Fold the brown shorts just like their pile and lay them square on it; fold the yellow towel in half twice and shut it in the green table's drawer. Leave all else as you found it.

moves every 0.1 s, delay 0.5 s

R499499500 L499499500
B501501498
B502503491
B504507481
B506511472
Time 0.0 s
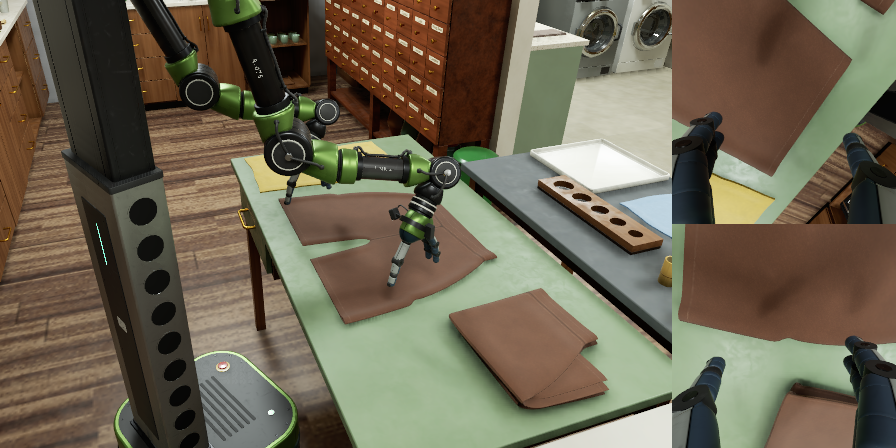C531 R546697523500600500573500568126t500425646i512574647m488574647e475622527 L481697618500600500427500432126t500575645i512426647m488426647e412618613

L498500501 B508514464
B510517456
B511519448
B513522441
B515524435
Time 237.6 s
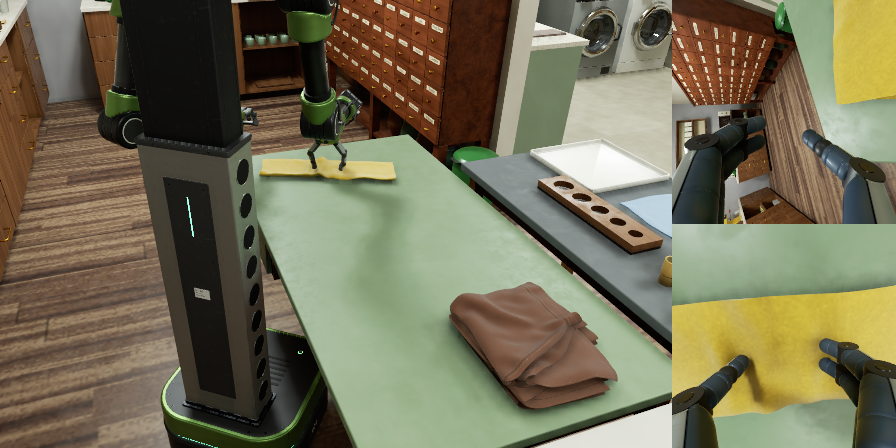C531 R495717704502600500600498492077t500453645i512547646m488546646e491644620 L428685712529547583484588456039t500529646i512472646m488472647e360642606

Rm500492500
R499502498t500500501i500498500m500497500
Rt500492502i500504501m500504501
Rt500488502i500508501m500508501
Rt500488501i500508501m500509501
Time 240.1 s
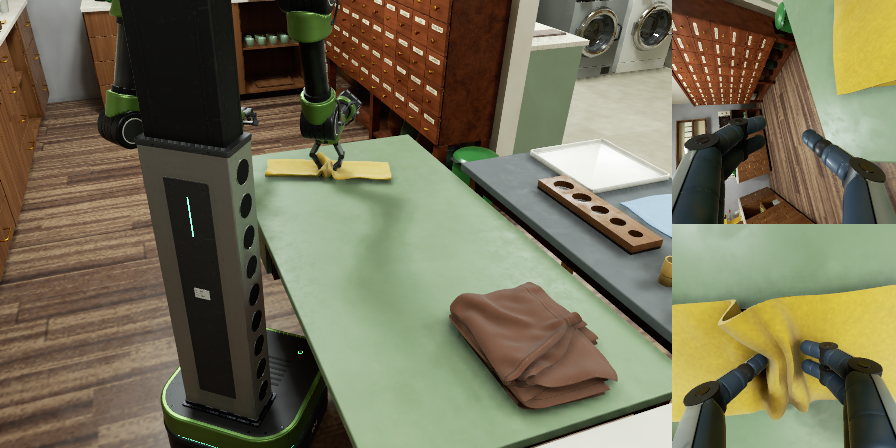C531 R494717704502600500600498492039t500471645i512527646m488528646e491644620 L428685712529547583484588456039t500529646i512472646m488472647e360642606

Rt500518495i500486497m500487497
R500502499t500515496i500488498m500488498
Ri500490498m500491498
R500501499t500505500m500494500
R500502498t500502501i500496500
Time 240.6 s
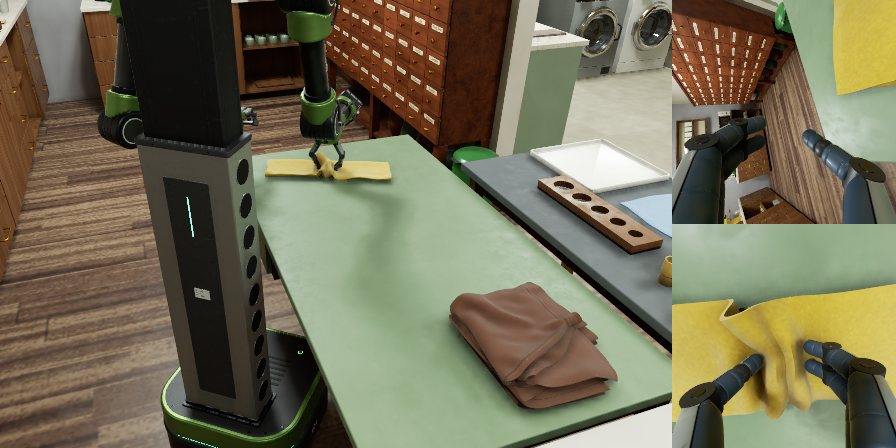C531 R495717704501600500600499492042t500470645i512528646m488529646e491644620 L428685712529547583484588456039t500529646i512472646m488472647e360642606

Rt500500502i500498501m500498501
Rt500499501i500500501m500500501
Rt500499501
Rt500498501i500500501
Rt500499501i500499501m500499501
R499503498t500504499i500495499m500495499
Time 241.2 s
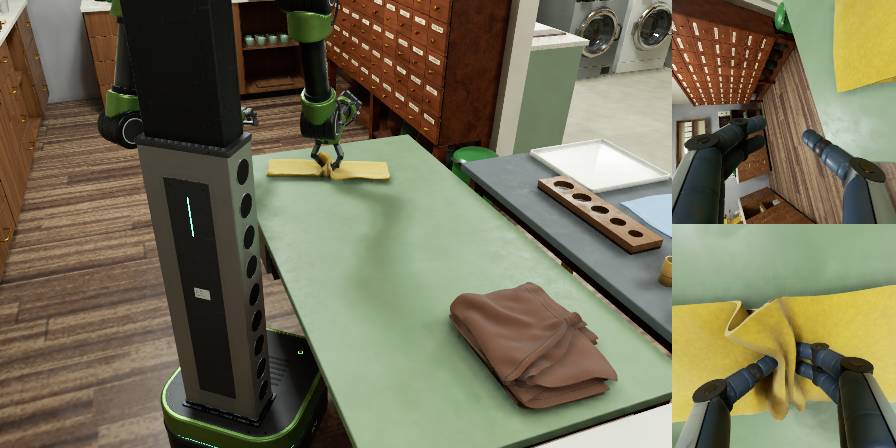C531 R495717704502600500600498492015t500484643i512516645m488517645e491644620 L428685712529547583484588456039t500529646i512472646m488472647e360642606

Rt500510496i500491497m500491497
R499503498t500512496i500490497m500490497
hold
hold
Ri500491497m500491497
Rt500510496
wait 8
R500499499
R500497499
R500495498
R499491498
R499487498m500491497
R499484499
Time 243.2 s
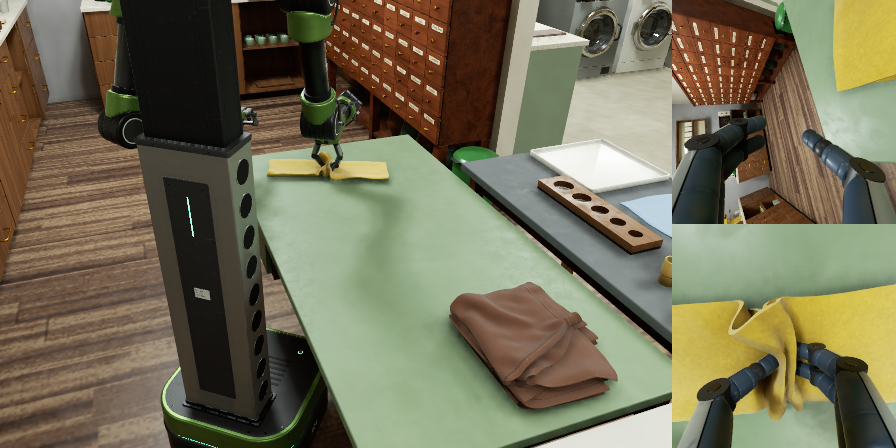C531 R495718704502600500600498492011t500487643i512514645m488515645e491644620 L428685712529547583484588456039t500529646i512472646m488472647e360642606

R500482499i500491497
R500480500
R500480500
R500480499
R500481499m500491497
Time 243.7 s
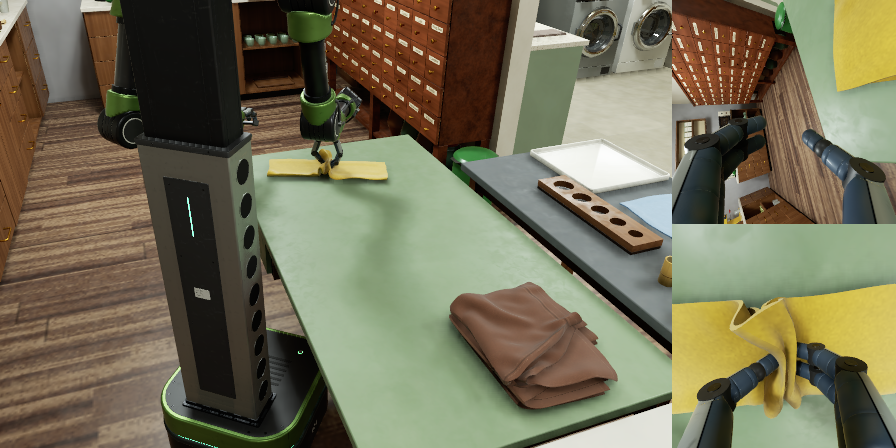C531 R495714703502600500600498492010t500487643i512513645m488515645e491644619 L428685712529547583484588456039t500529646i512472646m488472647e360642606

R500482499
R500485499
R500488499
hold
R500496499
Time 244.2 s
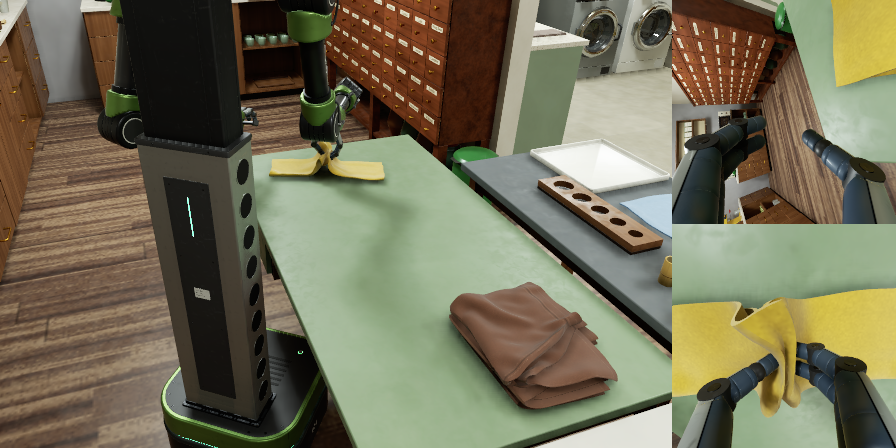C531 R495706704502600500600498492010t500487643i512513645m488514645e491645619 L428685712529547583484588456039t500529646i512472646m488472647e360642606

hold
hold
hold
R499495500
R499489500500501500500
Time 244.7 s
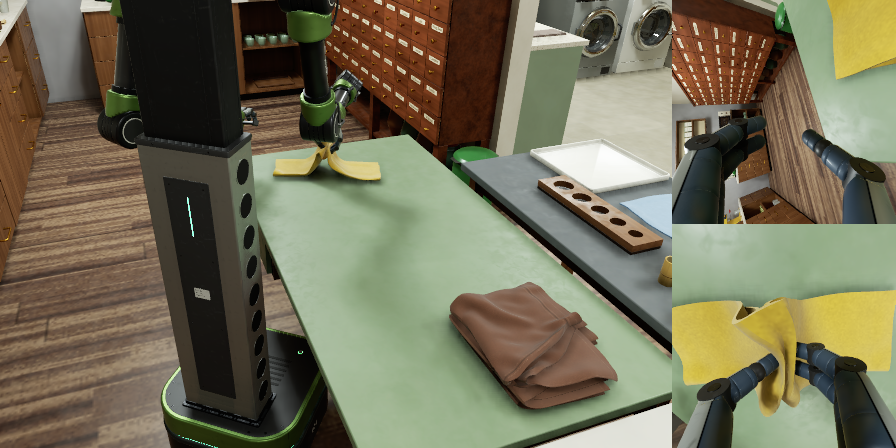C531 R495701703502600500600498492010t500487643i512513645m488514645e491645618 L428685712529547583484588456039t500529646i512472646m488472647e360642606

R499481500500502500500
R500475499500503500500
R499472499501504501500
R499471499501504501500
R499471500500504501500
R500471500500504500500
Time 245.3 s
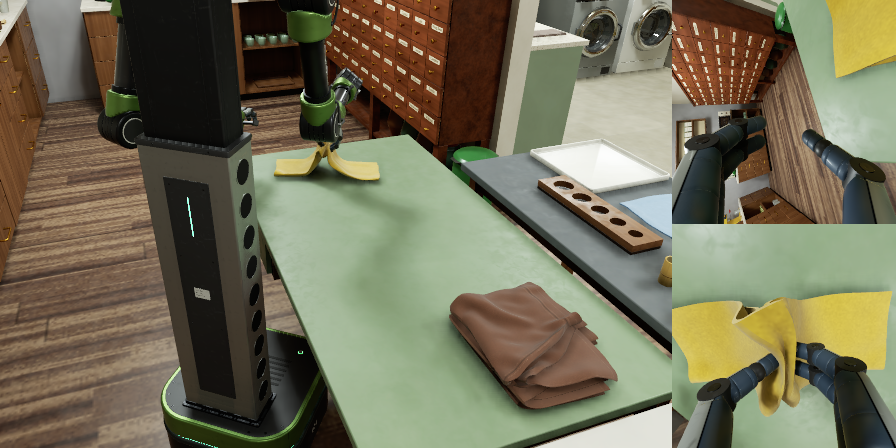C531 R495699704502600500600498492010t500487643i512513645m488514645e491645619 L428685712529547583484588456039t500529646i512472646m488472647e360642606

R499470501500506500500
R498471501500508500500
R497470501500510501500
R497471501500511501500
R497471501500511500500
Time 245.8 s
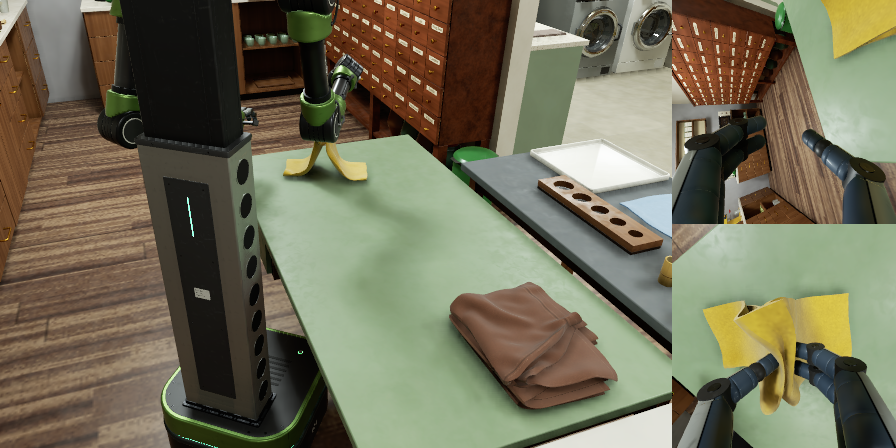C531 R494687704501600500599499486010t500487643i512513645m488514645e491645618 L428685712529547583484588456039t500529646i512472646m488472647e360642606

R496471502500512500500
R495472502500512500500t500510496
R495474502500512500500
R494476502500512500500
R493478502500512500500m500490497
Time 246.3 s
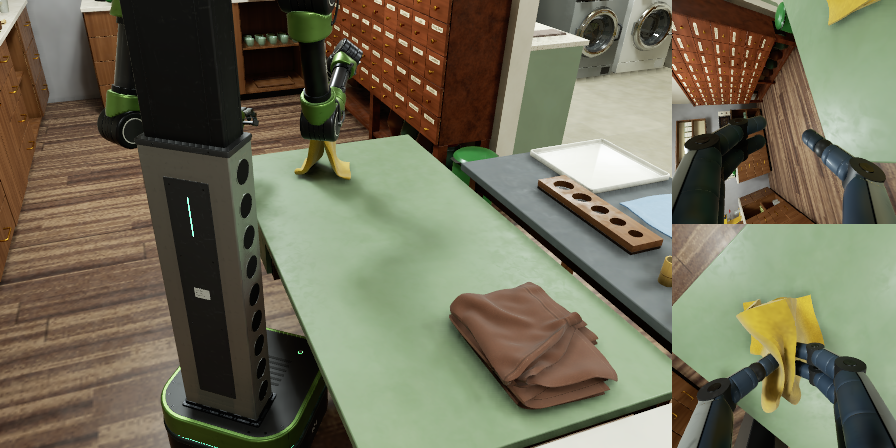C531 R494674705500600500596500473010t500487643i512513645m488514645e491644620 L428685712529547583484588456039t500529646i512472646m488472647e360642606

R492479503500513500500
R491480503500513500500t500510496
R490481503500512500500i500491497
R489483503500512500500
R490486502500510500500
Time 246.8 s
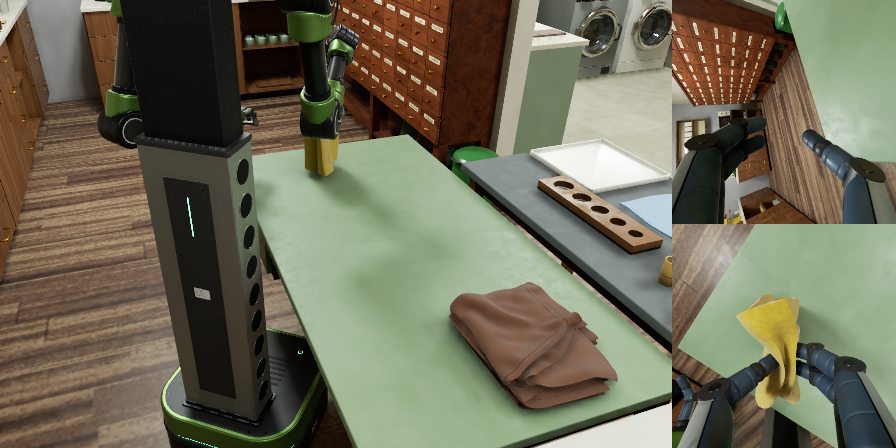C531 R491662706500600500589500455009t500487643i512513645m488515645e491644622 L428685712529547583484588456039t500529646i512472646m488472647e360642606

R492490501500508500500
Rt500511496
R498497500
hold
R500499499i500491497m500489496
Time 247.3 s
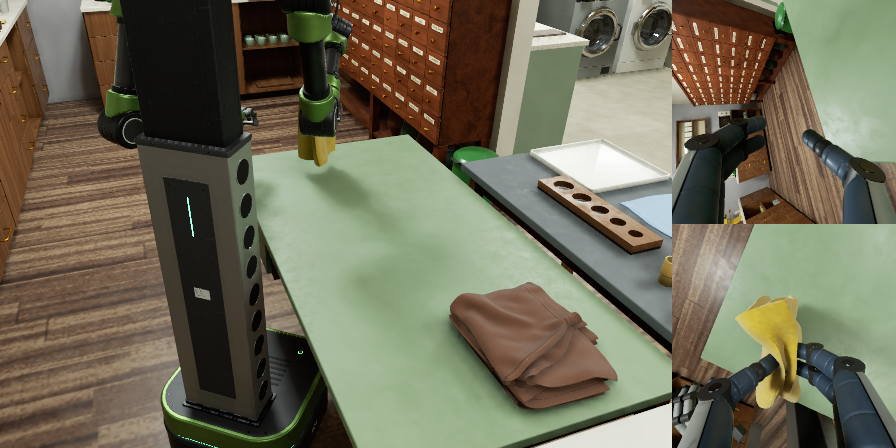C531 R487655708500600500581500441009t500487643i512512645m488514646e490643624 L428685712529547583484588456039t500529646i512472646m488472647e360642606

hold
hold
hold
hold
R500499498
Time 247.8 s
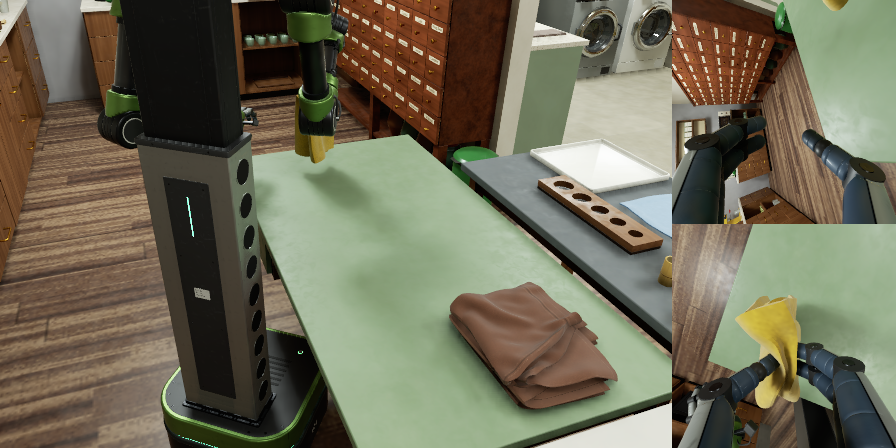C531 R486653708500600500578500437008t500488643i512512645m488514646e489643625 L428685712529547583484588456039t500529646i512472646m488472647e360642606

hold
hold
hold
hold
hold
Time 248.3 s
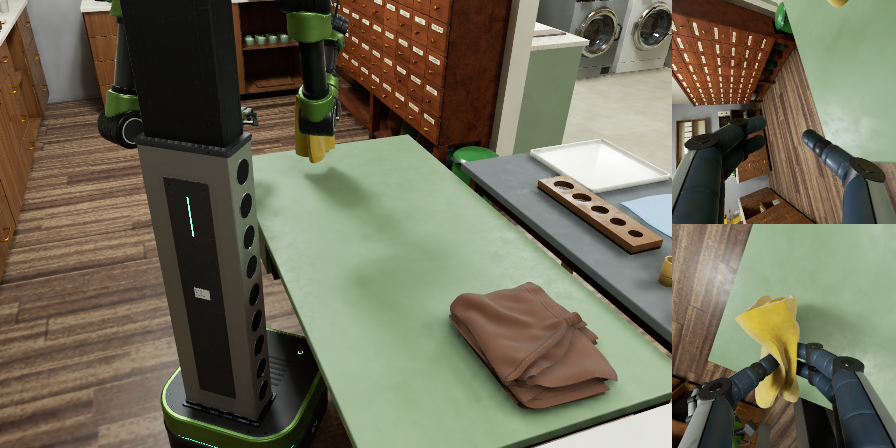C531 R486653708500600500578500437008t500488643i512512646m488514646e489643625 L428685712529547583484588456039t500529646i512472646m488472647e360642606

hold
hold
hold
hold
hold
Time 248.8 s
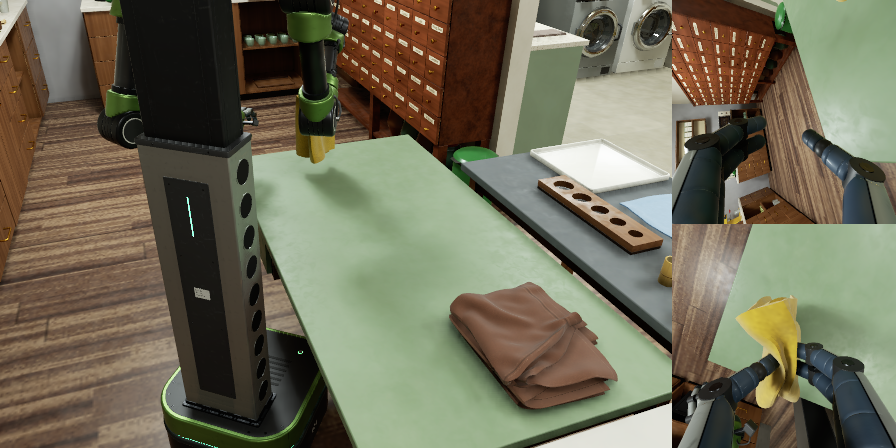C531 R486653708500600500578500437008t500488643i512512646m488514646e489643624 L428685712529547583484588456039t500529646i512472646m488472647e360642606

hold
hold
hold
hold
hold
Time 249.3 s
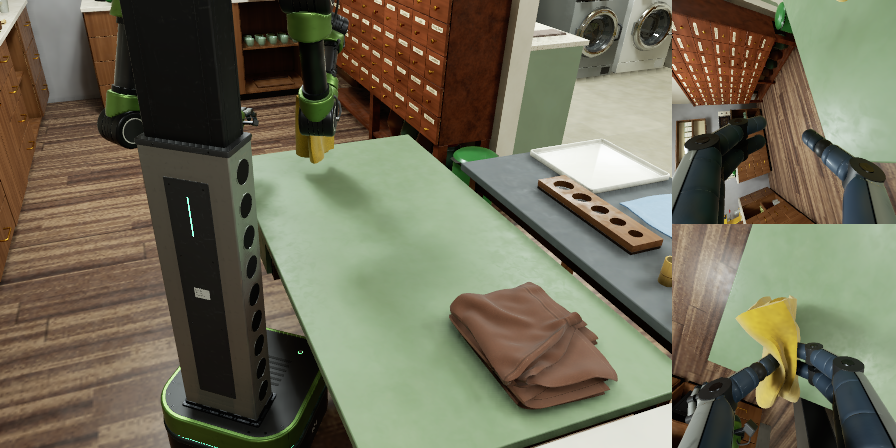C531 R486653708500600500578500437008t500488643i512512646m488514646e489643624 L428685712529547583484588456039t500529646i512472646m488472647e360642606

hold
hold
hold
hold
hold
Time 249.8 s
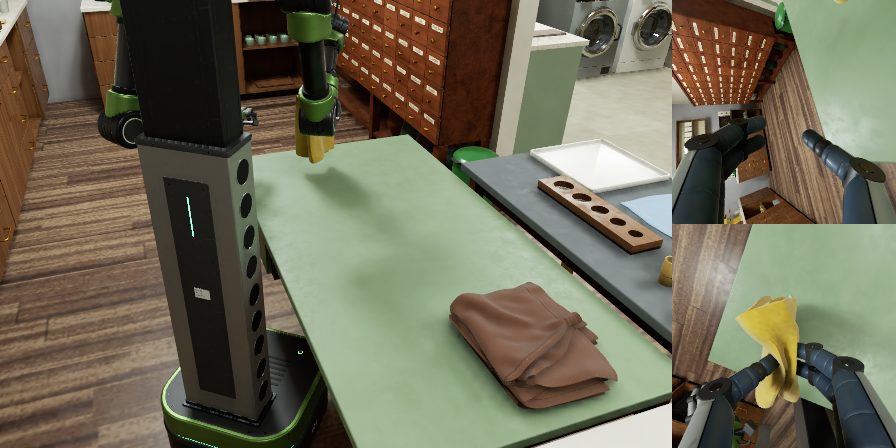C531 R486653708500600500578500437008t500488643i512512646m488514646e489643624 L428685712529547583484588456039t500529646i512472646m488472647e360642606

hold
B498501498
B494505493
B488510485
B481515477
B475520470
B469525463
B464529457
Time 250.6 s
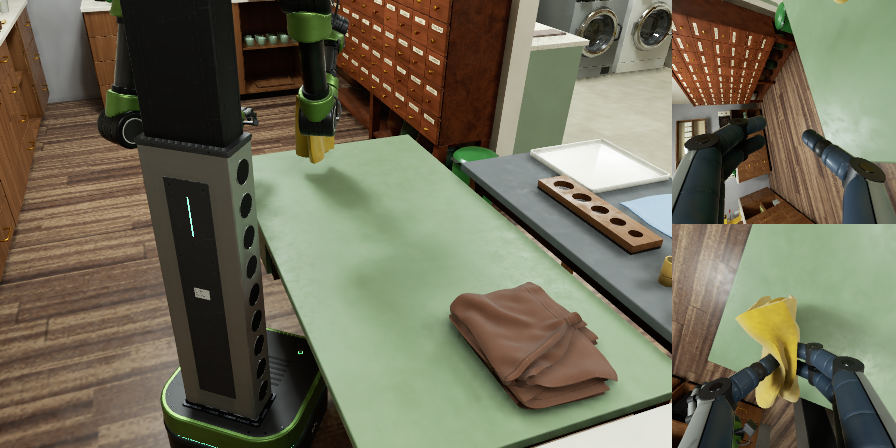C531 R486653707500600500577500437008t500488643i512512646m488514646e488643623 L428685712529547583484588456039t500529646i512472646m488472647e359642606

B460533451
B457537446
B453540442
B450542438
B449545435
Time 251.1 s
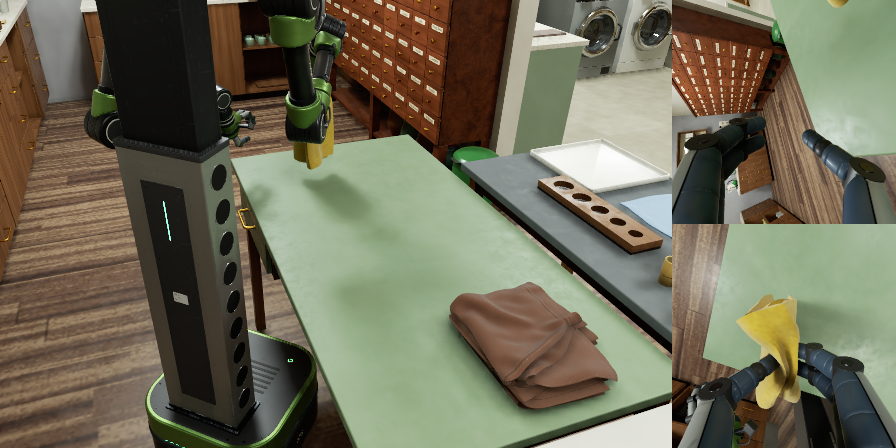C531 R484653691500600500570500429008t500488643i512512645m488514646e475643606 L427685702538547580479588458039t500529646i512472646m488472647e345642605

Rt500511495 B447546433
B446547433
B446547433
B447546433
B448544434
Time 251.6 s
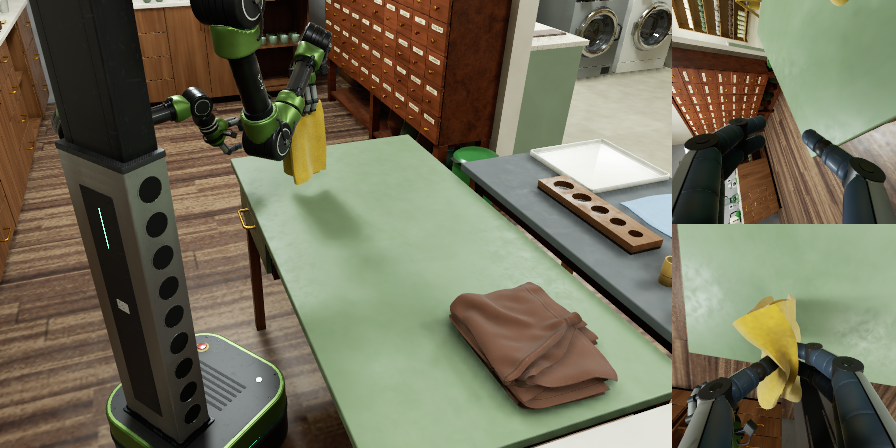C531 R475653662500600500553500415008t500488643i512511645m488514646e447643579 L421685685554547570471588463039t500529646i512472646m488472647e320642607

R500500500 B450543437
B452541441
B456537445
B460534450
B464530456
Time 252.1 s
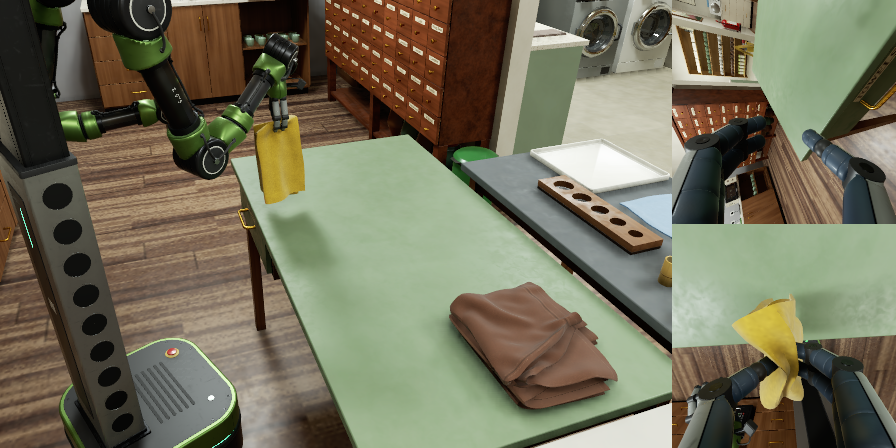C531 R457653633500600500533500405008t500488643i512511645m488513646e416643561 L411685668569547555463588471039t500529646i512472646m488472647e297642614

R501500500500501500500 B468526462
Rt500511496 L501500499 B474521468
B480516475
Ri500491496 B486511483
B492506491
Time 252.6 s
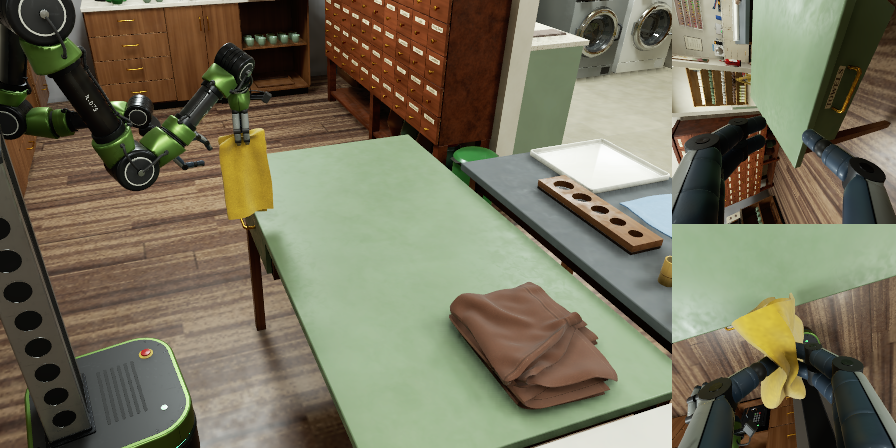C531 R434653609500600500510500400007t500488643i512511645m488513646e374643548 L396685654580547538458588480039t500529646i512472646m488472647e272642628

Rt500511495
hold
hold
hold
hold
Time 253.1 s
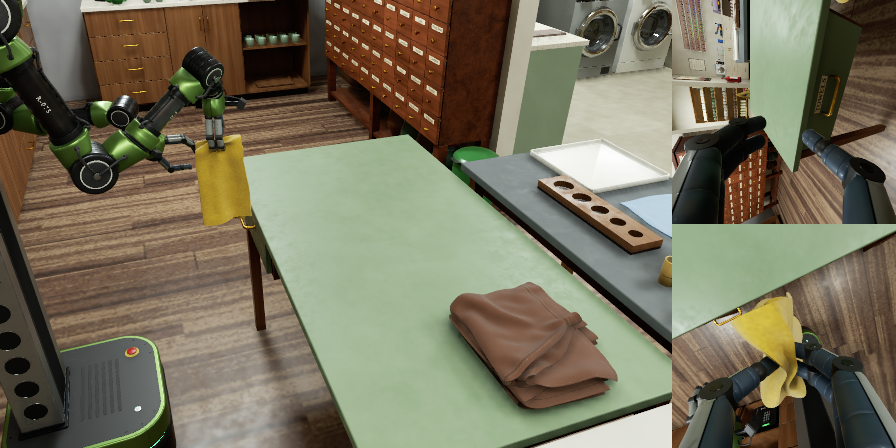C531 R423653601500600500500500400007t500489643i512511645m488513646e361643546 L390685649583547530456588484039t500529646i512472646m488472647e265642634

hold
hold
hold
hold
hold
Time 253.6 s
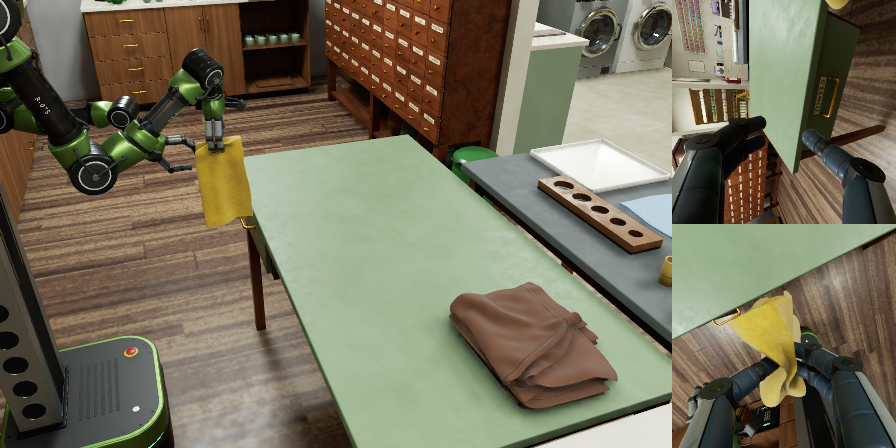C531 R423653601500600500499500400007t500489643i512511645m488513646e360643546 L390685649583547530455588484039t500529646i512472646m488472647e265642635

hold
hold
hold
hold
hold
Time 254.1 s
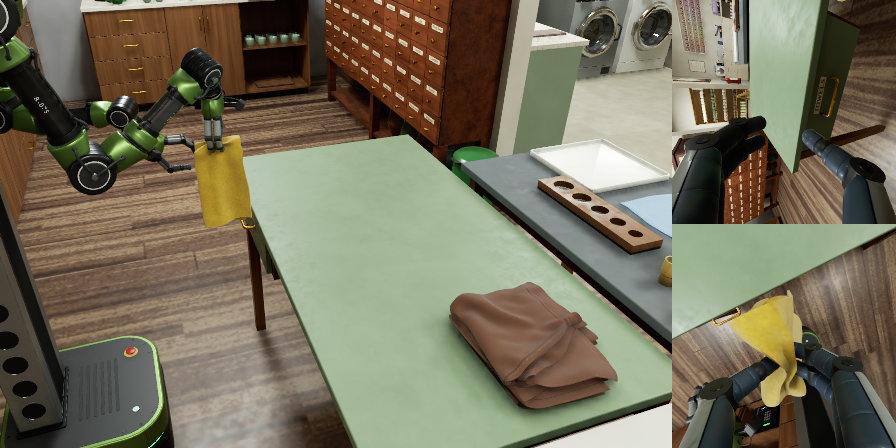C531 R423653601500600500499500400007t500489643i512511645m488513646e360643546 L390685649583547530456588484039t500529646i512472646m488472647e265642635

hold
hold
hold
hold
hold
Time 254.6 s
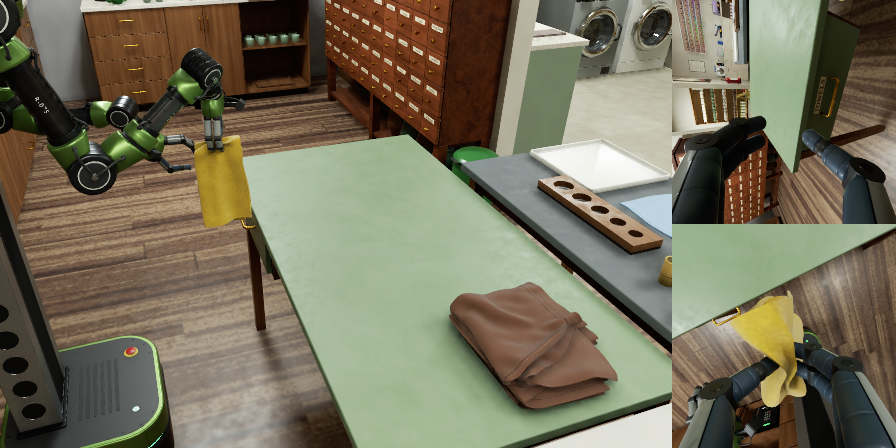C531 R423653601500600500499500400007t500489643i512511645m488513646e360643546 L390685649583547530456588484039t500529646i512472646m488472647e265642635

hold
hold
hold
hold
hold
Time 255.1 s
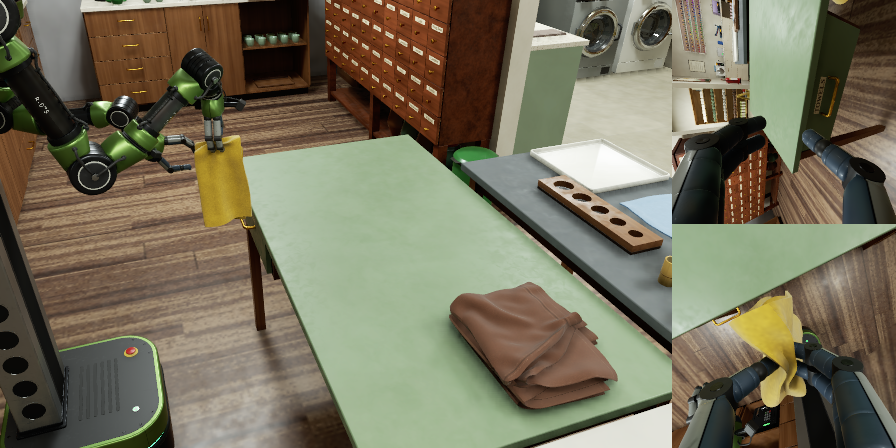C531 R423653601500600500499500400007t500489643i512511645m488513646e360643546 L390685649583547530456588484039t500529646i512472646m488472647e265642635

hold
hold
hold
hold
hold
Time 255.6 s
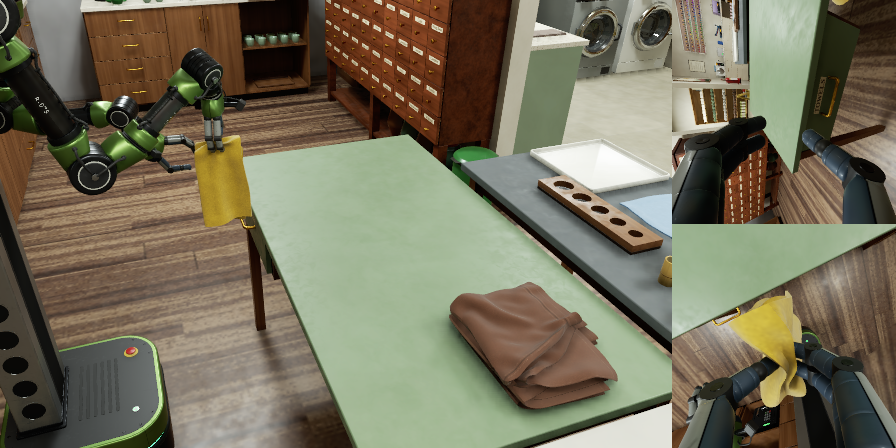C531 R423653601500600500499500400007t500489643i512511645m488513646e360643546 L390685649583547530456588484039t500529646i512472646m488472647e265642635

hold
hold
hold
R499502499 L499502499
R499508499e500509500 L499509499e500509500
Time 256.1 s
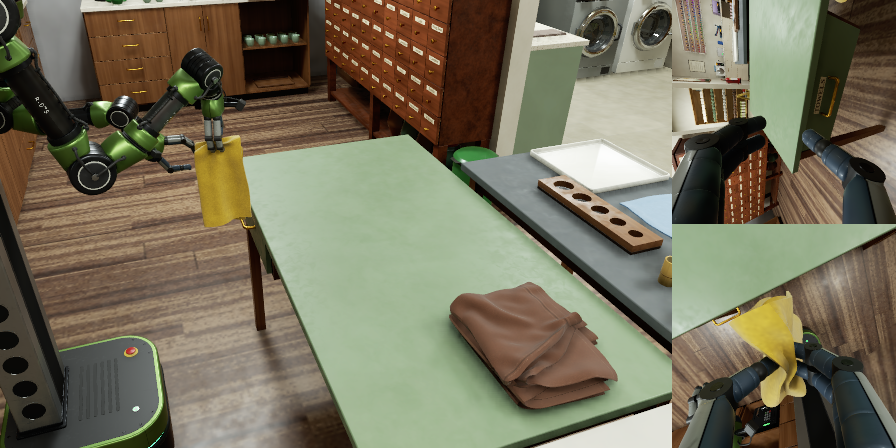C531 R423653601500600500499500400007t500489643i512511645m488513646e360643546 L390685649583547530456588484039t500529646i512472646m488472647e265642635

R499518499e500518500 L499518499e500518500
R499526500e499525500 L499526500e500525500
R499530500e498527499 L499530500e500526500
R499528500e499526499 L499529500e500526500
R499526499e500526500 L499526500e500526500
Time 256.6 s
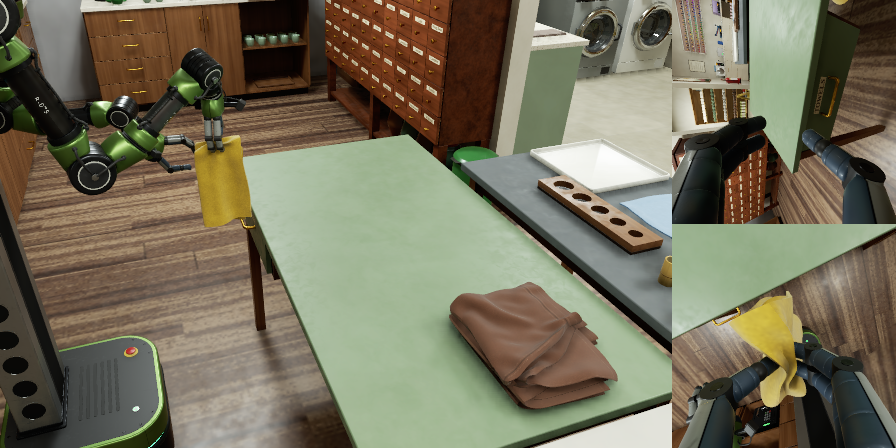C531 R423653601500600500499500400007t500489643i512511645m488513646e360643546 L390685649583547530456588484039t500529646i512472646m488472647e265642635

R499524499e501526500 L499524499e500526500
R499520499e502525501 L499520499e501526500
R499512500e503519502 L499513499e501520500
hold
hold
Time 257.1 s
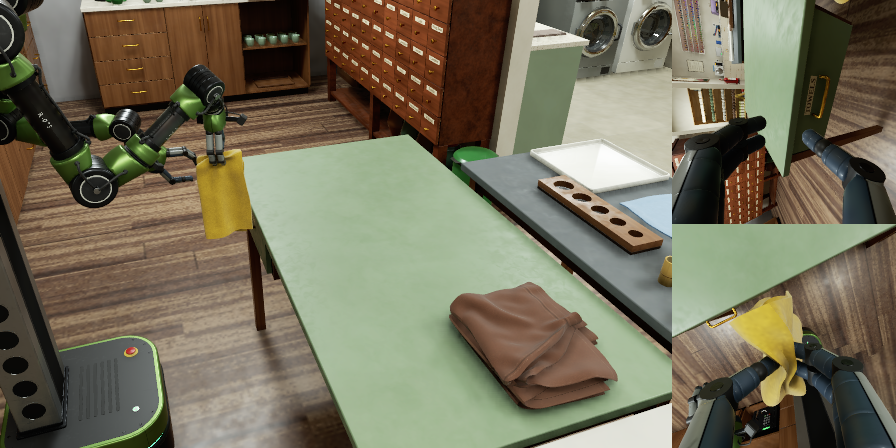C531 R423665601500600500499500400007t500489643i512511645m488513646e359655545 L390697649583547530456588484039t500529646i512472646m488472647e265654635

R499500499
hold
hold
hold
hold
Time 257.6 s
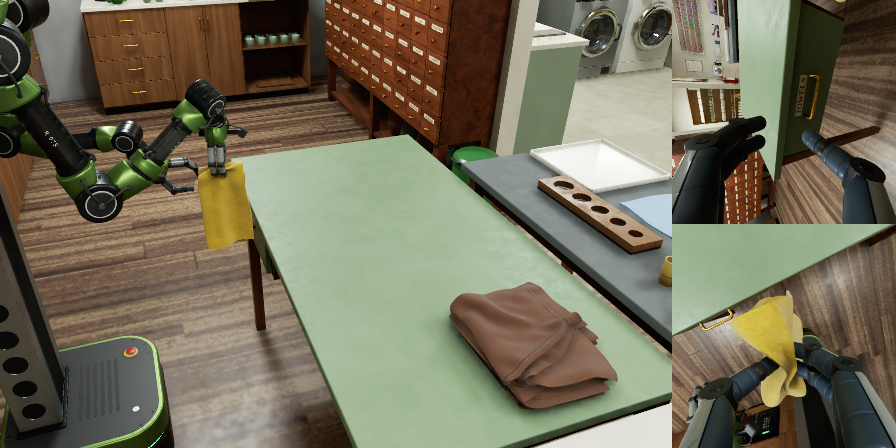C531 R423672601500600500499500400007t500489643i512511645m488513646e360662546 L390703649583547530456588484039t500529646i512472646m488472647e265661635

hold
hold
L501506500500500499500
Rt500515493i500488495m500486495 L503515500501500498500
Rt500516493i500487495 L506526501501501497500
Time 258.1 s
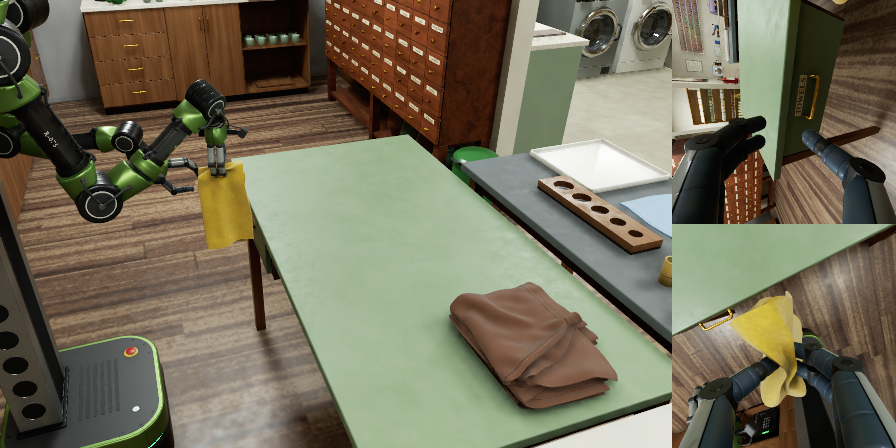C531 R423672601500600500499500400007t500489643i512511645m488513646e360662546 L390703649583547530456588484039t500529646i512472646m488472647e265661635

Rm500486494 L509534501501501496500
Rt500516492m500486494 L511539502501501496500
Ri500487494 L512540502501501496500
Rm500485494 L514540503502501495500
L516539504502501495500
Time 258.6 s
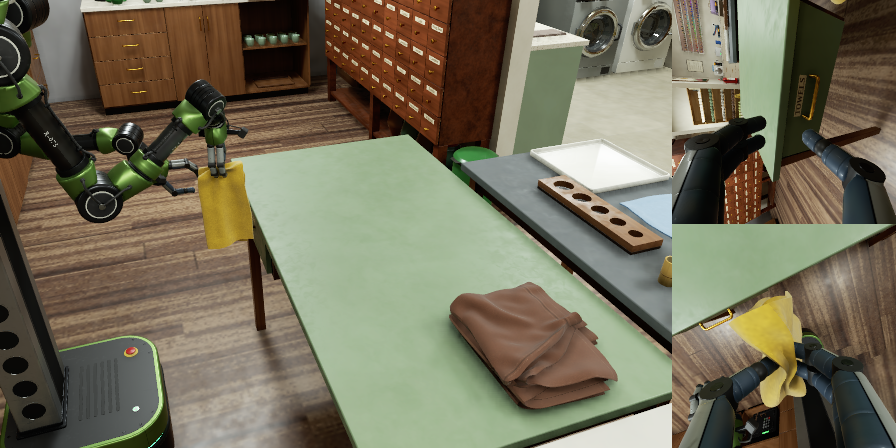C531 R423672601500600500499500400006t500489643i512511645m488513646e360662546 L390705649583546530456589485039t500529646i512472646m488472647e265661635

L518537505
L520535506
L523533508
L525531508
L523524508
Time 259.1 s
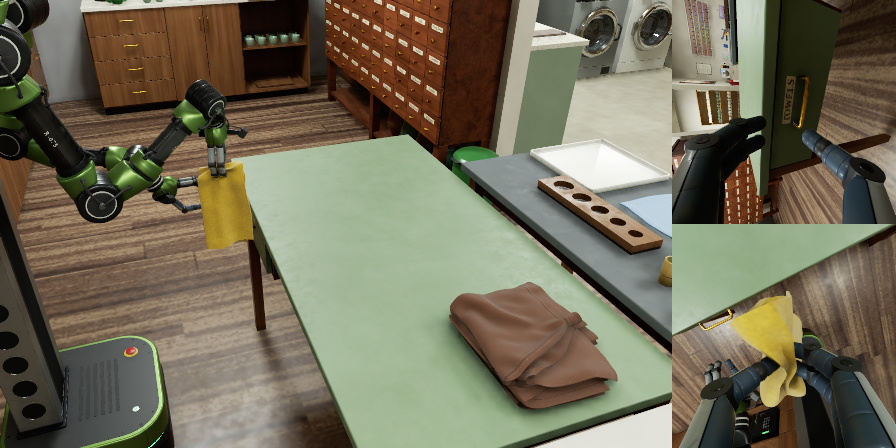C531 R423672601500600500499500400006t500489643i512510645m488512646e360662546 L396722650587540530462591487039t500529646i512472646m488472647e270663634

L519517506
L511509504
hold
hold
hold
